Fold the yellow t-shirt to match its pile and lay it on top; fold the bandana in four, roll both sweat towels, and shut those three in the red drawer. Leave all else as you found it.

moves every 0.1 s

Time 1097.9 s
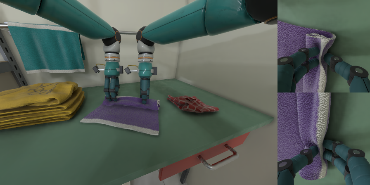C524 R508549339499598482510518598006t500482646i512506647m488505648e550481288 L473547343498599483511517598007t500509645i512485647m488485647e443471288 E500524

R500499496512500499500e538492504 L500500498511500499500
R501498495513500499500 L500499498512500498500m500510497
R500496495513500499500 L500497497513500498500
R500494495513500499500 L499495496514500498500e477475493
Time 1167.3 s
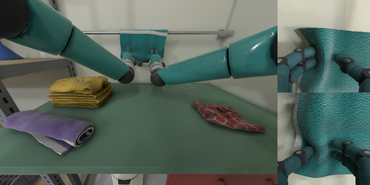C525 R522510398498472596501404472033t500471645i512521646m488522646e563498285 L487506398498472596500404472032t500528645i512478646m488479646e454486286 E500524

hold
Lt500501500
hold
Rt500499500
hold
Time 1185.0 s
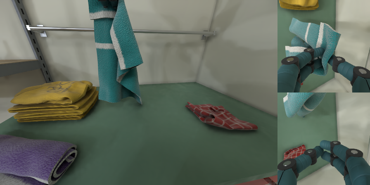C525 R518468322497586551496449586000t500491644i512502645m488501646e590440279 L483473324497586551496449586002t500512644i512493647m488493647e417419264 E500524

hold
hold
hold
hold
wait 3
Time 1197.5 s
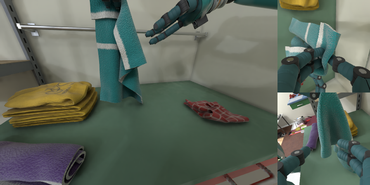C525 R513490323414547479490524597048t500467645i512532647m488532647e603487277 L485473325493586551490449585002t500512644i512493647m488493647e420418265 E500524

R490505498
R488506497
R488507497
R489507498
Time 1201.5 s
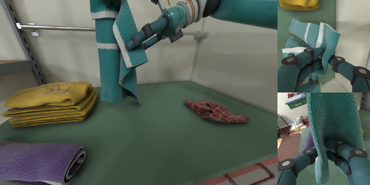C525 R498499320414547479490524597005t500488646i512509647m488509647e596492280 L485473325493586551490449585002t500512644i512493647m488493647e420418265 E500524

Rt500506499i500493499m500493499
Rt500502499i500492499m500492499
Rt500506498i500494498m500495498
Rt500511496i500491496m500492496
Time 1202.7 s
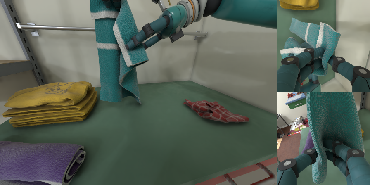C525 R498499320414547479490524597001t500488647i512506648m488507648e597492280 L485473325493586551490449585002t500512644i512493647m488493647e420418265 E500524

hold
hold
hold
hold
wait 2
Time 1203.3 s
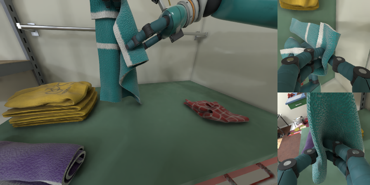C525 R498499320414547479490524597001t500488647i512506648m488507648e597492280 L485473325493586551490449585002t500512644i512493647m488493647e420418265 E500524

hold
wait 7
R507497500503500495500 L502500499
R514495500506500490500 L505500498
R517493499507501489500 L506499497
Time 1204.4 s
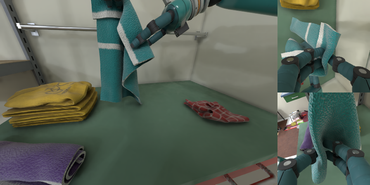C525 R502498320419556482492519598001t500488646i512506648m488507648e598488280 L486473324493586551490449585002t500512644i512493647m488493647e421418266 E500524

R516494498507501489500 L505499497499501500500
R515494498507501488500 L504499496
R513493498507500488500 L504500496
R513492498507500489500 L504500495
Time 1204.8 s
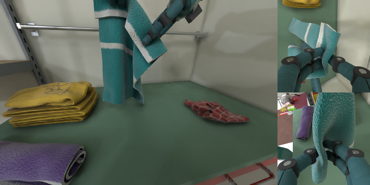C525 R509495320430570490495510599001t500489646i512506648m488507648e602479279 L488473322494586550490449586002t500512644i512493647m488493647e422418266 E500524

R513492498507501489500m500488495 L504500495
R511492497507501488500 L503500495499501500500
R510492497507501488500e503477499 L502500494
R509491497507501489500e502477498 L501500494498500499500
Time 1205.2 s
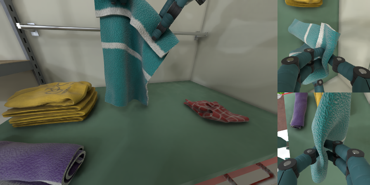C525 R514492319443582499497499600001t500489646i512506648m488507648e604470279 L489472320494587549491450586002t500512644i512493647m488493647e423417266 E500524

R509489497507500489500 L502500494497500499500
R509487496507500488500 L502500494497500500500
R508488495507501488500 L501501492496500500500
R507486494507501489500 L501500491495500499500
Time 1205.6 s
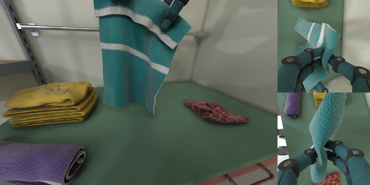C525 R518487317458590509497489599001t500489646i512506648m488507648e604461278 L490473317495589545490455589002t500512644i512493647m488493647e423417266 E500524

R507485494507501489500 L500500491495500499500
R507486493507501489500 L500501491496500500500
R506486492507501489500 L500500490496500500500
R505488492507500489500 L501500489495500500500
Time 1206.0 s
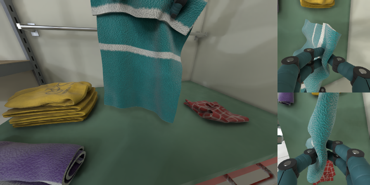C525 R521480314473594520496479598001t500489646i512506648m488507648e602453278 L490473312496592539490461592002t500512644i512493647m488493647e422418265 E500524

R505491491507500489500 L501501488495500500500
R504495490505500490500 L501502487495500500500
R504497489502500491500 L501501486495500499500e499497497
R504499487500501493500 L502502485495500499500
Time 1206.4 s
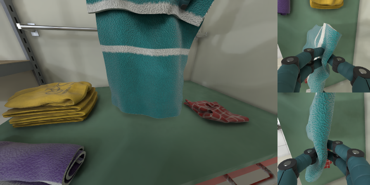C525 R523478310487596525492474596001t500489646i512506648m488507648e599448278 L491474306496595532490468594002t500512644i512493647m488493647e422417265 E500524

R504499485498500495500 L502503484495500499500
R504500485497500496500 L501504483495500500500
R503500485497500496500 L501504484495500500500
R503500484498500496500 L502504484495500500500
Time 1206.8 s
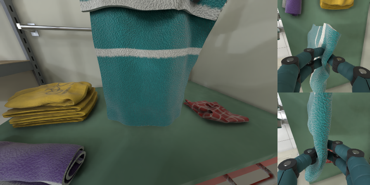C525 R525478303493597522491478597001t500489646i512506648m488507648e599445277 L491476299497597525490475596002t500512644i512493647m488493647e422417265 E500524

R502500483498500496500e500488496 L501505484495500499500
R502499483498500496500e500483493 L501505483496500499500e498498498
R501499484498500497500e499487495 L501504484496500500500
R500499490498500498500 L501502491
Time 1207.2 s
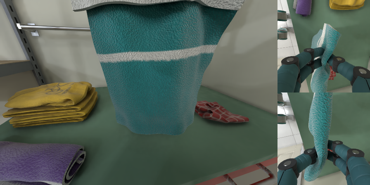C524 R526478296498598520490480597001t500489646i512506648m488507648e599440275 L492477292498598519489480597002t500511644i512493647m488493647e421416264 E500524

hold
hold
L500499500
hold
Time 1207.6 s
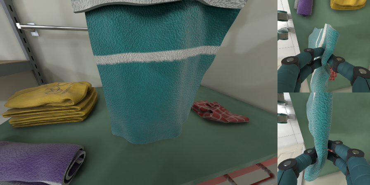C525 R526478296498598519490481598001t500489646i512506648m488507648e598440275 L492477292497598519489481598002t500511644i512493647m488493647e421417264 E500524

hold
L500500500
R500501500 L500500499
hold
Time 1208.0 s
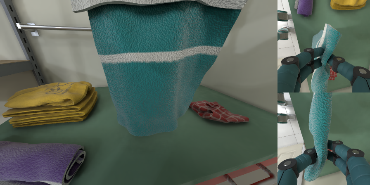C525 R526478295498598519490481598001t500489646i512506648m488507648e598440275 L492477291497598519489481598002t500511644i512493647m488493647e421417264 E500524

hold
hold
hold
hold
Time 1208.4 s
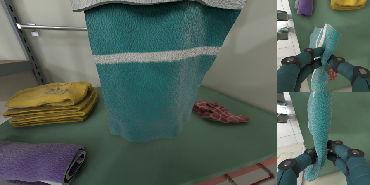C525 R526478295498598519490481598001t500489646i512506648m488507648e598440275 L492477291497598519489481598002t500511644i512493647m488493647e421417264 E500524

hold
hold
hold
hold
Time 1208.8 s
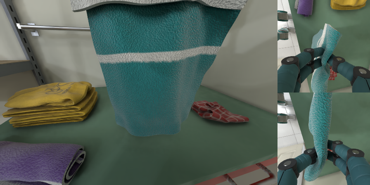C525 R526478295498598519490481598001t500489646i512506648m488507648e598440275 L492477291497598519489481598002t500511644i512493647m488493647e421417264 E500524

hold
hold
hold
hold
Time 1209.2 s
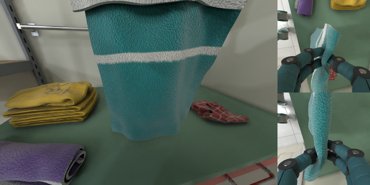C525 R526478295498598519490481598001t500489646i512506648m488507648e598440275 L492477291497598519489481598002t500511644i512493647m488493647e421417264 E500524

hold
hold
hold
hold
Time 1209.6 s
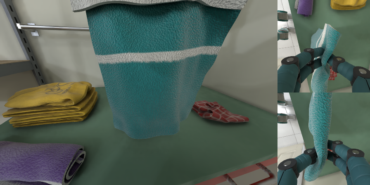C525 R526478295498598519490481598001t500489646i512506648m488507648e598440275 L492477291497598519489481598002t500511644i512493647m488493647e421417264 E500524

hold
hold
hold
hold
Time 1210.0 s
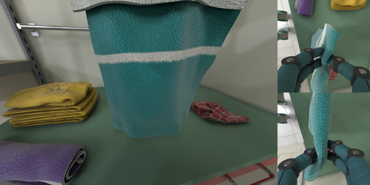C525 R526478295498598519490481598001t500489646i512506648m488507648e598440275 L492477291497598519489481598002t500511644i512493647m488493647e421417264 E500524

hold
hold
hold
hold
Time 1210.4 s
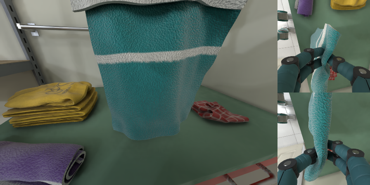C525 R526478295498598519490481598001t500489646i512506648m488507648e598440275 L492477291497598519489481598002t500511644i512493647m488493647e421417264 E500524

hold
hold
hold
hold
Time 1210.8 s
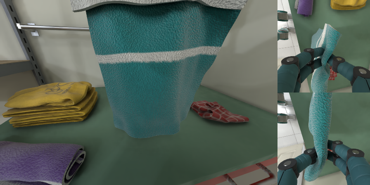C525 R526478295498598519490481598001t500489646i512506648m488507648e598440275 L492477291497598519489481598002t500511644i512493647m488493647e421417264 E500524

hold
hold
hold
hold
R500501500 L500501501
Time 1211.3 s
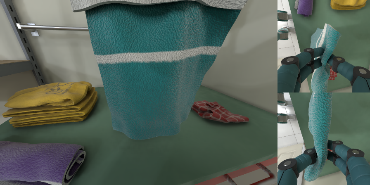C525 R526478295498598519490481598001t500489646i512506648m488507648e598440275 L492477291497598519489481598002t500511644i512493647m488493647e421417264 E500524

R500507502 L500506503
R500514504501500501500 L500511506500500499500
R499516508 L499513510
R499513512 L498511513501500500500
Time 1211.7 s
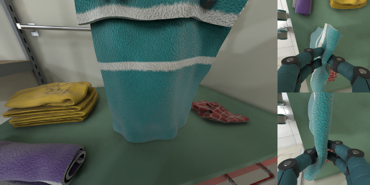C525 R526483297498598520490480598001t500489646i512506648m488507648e599442276 L492481294498598519489481598002t500511644i512493647m488493647e421419266 E500524

R498509515501499500500 L499509515
R498507516 L499507516501500500500
R498507517501500500500 L499506516501500500500e501503503
R498507517 L498507517e502503503
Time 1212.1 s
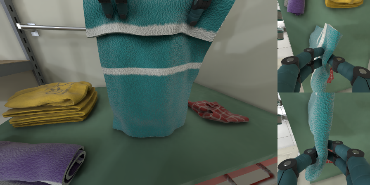C525 R525487304498598520489479597001t500489646i512506648m488507648e597445278 L491485301498598520489480597002t500511644i512493647m488493647e421421268 E500524

R498506517501500500500 L498507517502500500500
R498506517 L499507517
R498507517501500500500 L499507517
R499508517502500501500 L498507517501500500500
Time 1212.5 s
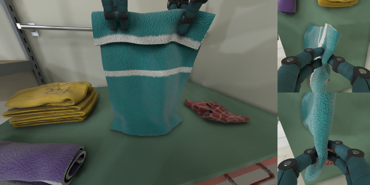C525 R524490312498598521489479597001t500489646i512506648m488507648e595448280 L490488308498598522490478597002t500511644i512493647m488493647e422424270 E500524

R499508516 L498508517
R498509515 L499509516
R498509516501500500500 L499510515501500500500
R498511515 L499511515
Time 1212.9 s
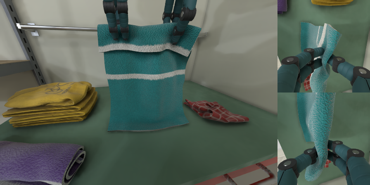C525 R523494319497597523490477597001t500489646i512506648m488507648e594450281 L490492316498597523490477597002t500512644i512493647m488493647e423427273 E500524

R499512514501500500500 L499512514501500500500
R499512514 L499512514501500500500e503505504
R498511514 L499512514
R498512513501500500500 L499512513501500500500
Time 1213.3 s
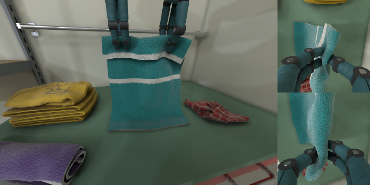C525 R523499325497597524490476597001t500489646i512506648m488507648e592454283 L489497322498597524490476597002t500512644i512493647m488493647e425430275 E500524

R499512513 L498513513501500500500
R499512513501500500500e496504502 L498513513
R498513513e496504502 L499513513501500500500
R498512513 L500513513
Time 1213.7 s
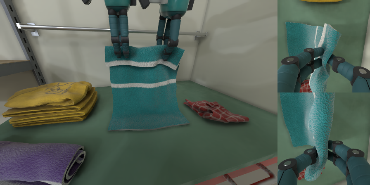C525 R522504331497597525490475596001t500489646i512506648m488507648e590456284 L488502328498597525490475596002t500512644i512493647m488493647e426434277 E500524

R499514512501500500500 L499514513
R498513512 L498514513501500500500
R498513512 L499514512
R499513512501500501500 L499514512
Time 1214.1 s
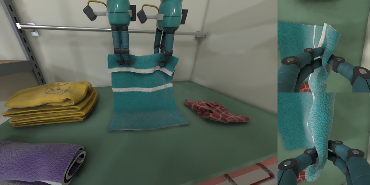C525 R521510337497597525490474596001t500489646i512506648m488507648e588459285 L488509333498597526490474596002t500512644i512493647m488493647e427439280 E500524

R499513513 L499514512501500500500
R499513513501500500500 L499514512
R498513512 L499514512
R498513511 L499512512501500500500e506507503
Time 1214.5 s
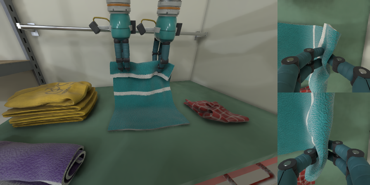C525 R521516342497596526490473596001t500489646i512506648m488507648e585463287 L487515339498596526490474596002t500512644i512493647m488493647e429443282 E500524

R500508506 L499508507e504503501
R500502502 Le502500500
hold
hold
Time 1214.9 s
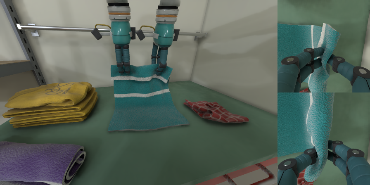C524 R520519344497596527490473596001t500489646i512506648m488507648e584465287 L487517340497596527490473596002t500512644i512493647m488493647e430444282 E500524

hold
hold
hold
R500505505 L500505505
R499511510501500500500 L499512511
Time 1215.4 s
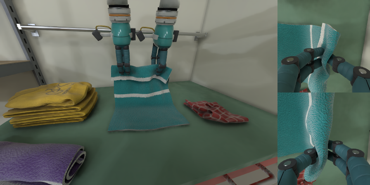C524 R520520345497596527490473596001t500489646i512506648m488507648e584465287 L487519342498596527490473596002t500512644i512493647m488493647e430445283 E500524

R499515512 L499516513
R499513513 L499514513
R498512513 L499512513501500500500
R498513512 L499513513
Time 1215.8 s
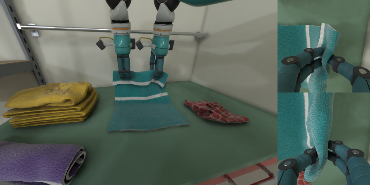C525 R520526351497596527490472596001t500489646i512506648m488507648e580469288 L486525348498596527490473596002t500512644i512493647m488493647e433451285 E500524

R499513512 L499514512
R499512513 L499514513
R498512513 L499513513
R499512513 L499513513
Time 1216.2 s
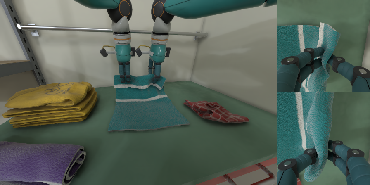C525 R519532356497596527490472596001t500489646i512506648m488507648e575472289 L486531354497596527490472596002t500512644i512493647m488493647e436456286 E500524

R498512513 L498513513
R499511513 L499512514
R498511513 L499512514
R498511514 L498512514
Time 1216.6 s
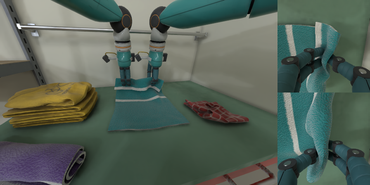C525 R518537362497596527490472596001t500489646i512506648m488507648e569475289 L485536360498596527490473596002t500512644i512493647m488493647e440462287 E500524

R498511515 L498512514
R498510515 L499511515
R498509516 L499511516
R498508515 L499510515
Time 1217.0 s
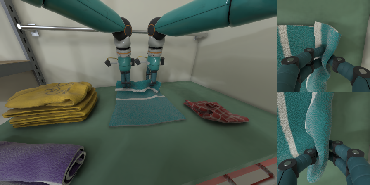C525 R518541369497596527490473596001t500489646i512506648m488507648e560478289 L485541366498596527490473596002t500512644i512493647m488493647e447470288 E500524

R499505509 L499506508
hold
L500499501
hold
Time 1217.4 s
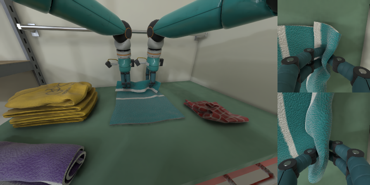C524 R518542370497596528490472595001t500489646i512506648m488507648e555479289 L484542368498596528490472596002t500512644i512493647m488493647e450472288 E500524

R500501500
hold
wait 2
L499500500
hold
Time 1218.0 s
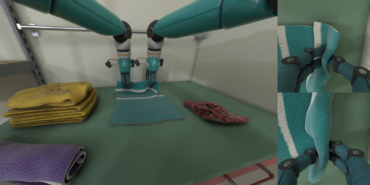C525 R518542370497596528490472595001t500489646i512506648m488507648e555479289 L484542368498596528490472596002t500512644i512493647m488493647e450472288 E500524

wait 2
Rt500511495i500492496m500491496 Lt500494498i500506497m500507497
Rt500499498i500504498m500504498 Lt500504500i500494499m500495499
Rt500485499i500516499m500516499 Lt500515501i500482500m500482500
Rt500481500i500517499m500520499 Lt500519501i500478500m500482499
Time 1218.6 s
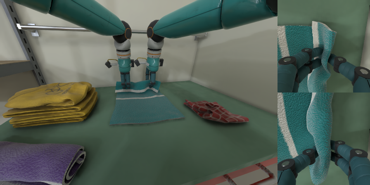C525 R518542370497596528490472596010t500485645i512512647m488512647e555479289 L484542368498596528490472596012t500517644i512487646m488487647e450472288 E500524

Rt500482500i500519500m500519500 Lt500515501m500483500
Rt500491500i500512500m500511500
Rt500497500 Li500497500
Ri500502500m500501500
